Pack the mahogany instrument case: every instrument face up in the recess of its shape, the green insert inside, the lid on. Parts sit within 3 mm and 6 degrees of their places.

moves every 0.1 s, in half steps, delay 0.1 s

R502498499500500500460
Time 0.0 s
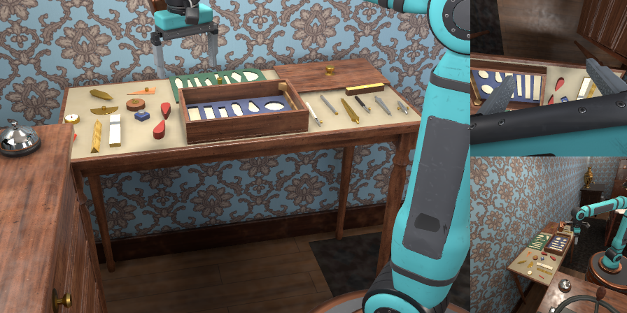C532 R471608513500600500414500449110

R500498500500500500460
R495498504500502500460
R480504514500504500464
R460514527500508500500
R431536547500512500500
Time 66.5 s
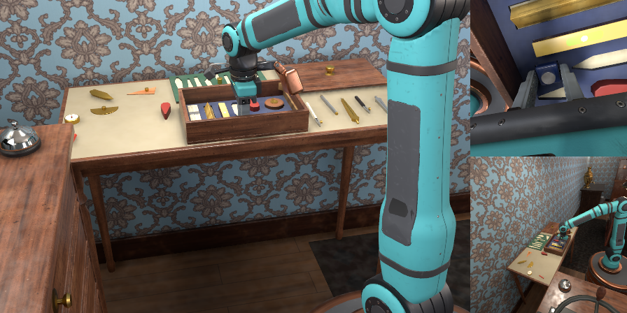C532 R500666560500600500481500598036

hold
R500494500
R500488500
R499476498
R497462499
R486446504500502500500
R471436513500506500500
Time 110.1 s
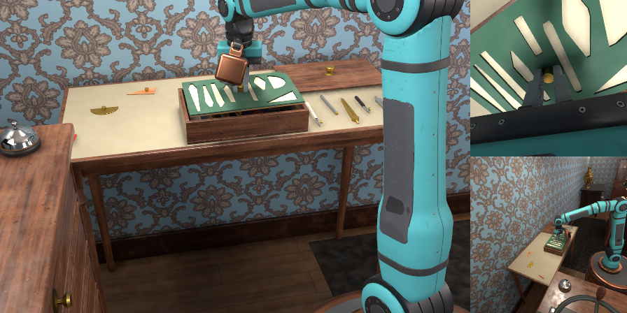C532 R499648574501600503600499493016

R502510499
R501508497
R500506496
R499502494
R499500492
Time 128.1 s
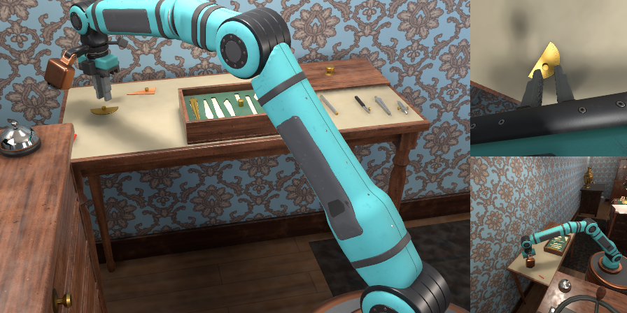C532 R401660589501600500584499445019

hold
hold
R502502499501500502506
R502510499
R502520499
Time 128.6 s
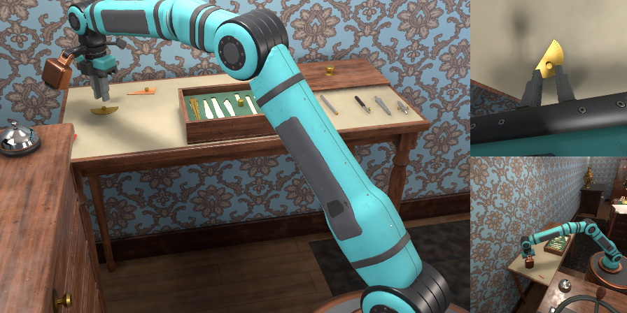C532 R400661589500600500583500444025

R502530499
R502536499
R502534499
R502522499
R504512498
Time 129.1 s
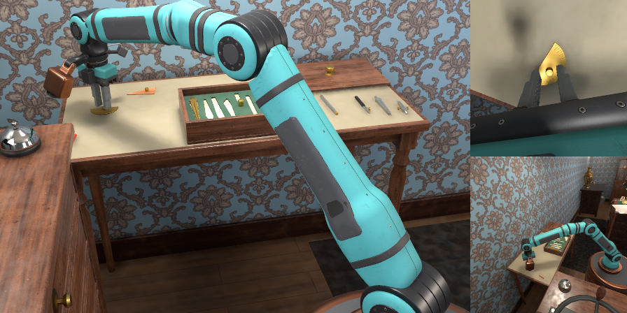C532 R400667589500600500583500444025

R504504498
hold
hold
hold
R502496499500500500484
hold
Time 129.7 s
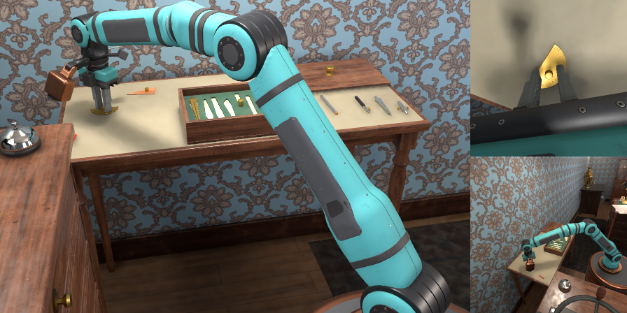C532 R400669589500600500583500444025

hold
R502496499500500500497
hold
R502496499500500500497
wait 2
R502494499
R502492499
R502484499
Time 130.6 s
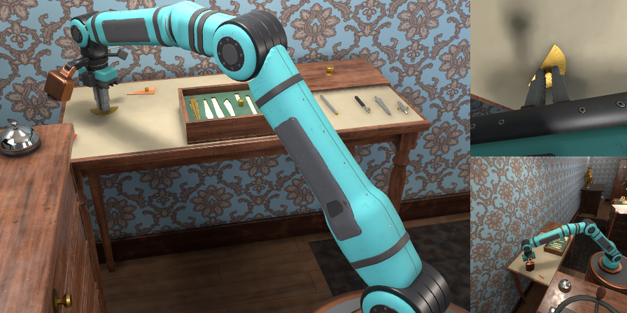C532 R400669589500600500583500444011

R504476498
R506464499500502500500
R511452500500508500500
R524442500500524500500
R539434500500542500500
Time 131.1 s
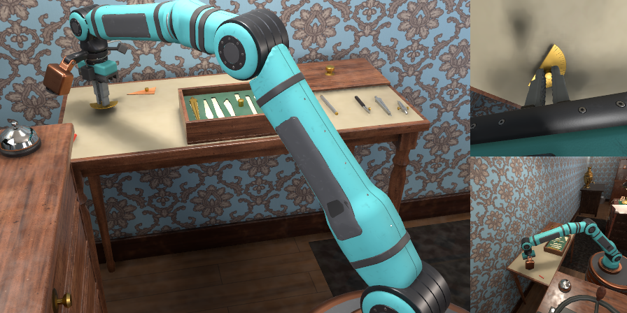C532 R401662589500600500580500441011

R561434499500564500500
R577438500500580500500
R588450500500592500500
R592462500500598500500
R594476499500600500500
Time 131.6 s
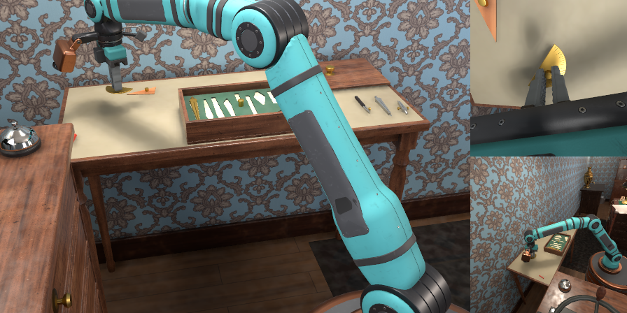C532 R414652588500600500544500410011

R594484499500602500500
R594490499500602500500
R594494499500602500500
R597496500502602499500
R594496499502602499500
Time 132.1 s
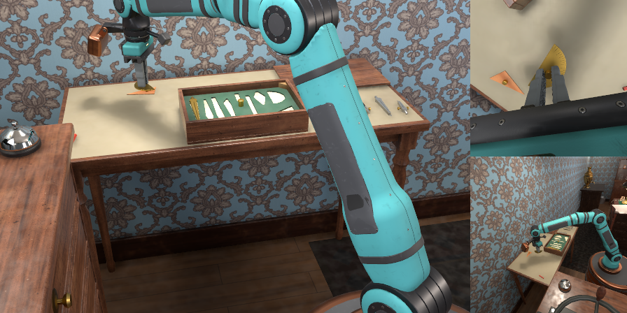C532 R433650588500600499474499403011

R596496498502602499500
R594496499500600500500
R594496499500600500500
R594496499500602500500
R594496499502602499500
